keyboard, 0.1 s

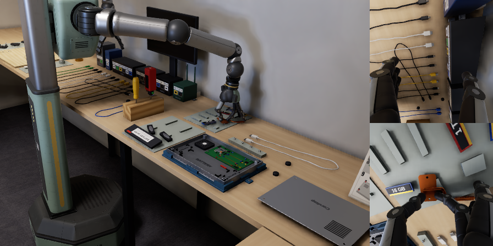R 205 720 1614, -11 99 -2, 93 12 35, 17, tips 0 -21 145, 23 88 140, 0 14 147, -23 90 140. L -430 568 2256, 0 100 0, 87 0 50, 126, tips 0 76 145, 23 -74 147, 0 -74 147, -23 -74 147. Base. Camera 1532, 1 42 91, 100 -2 0

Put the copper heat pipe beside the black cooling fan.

R> r2 x15
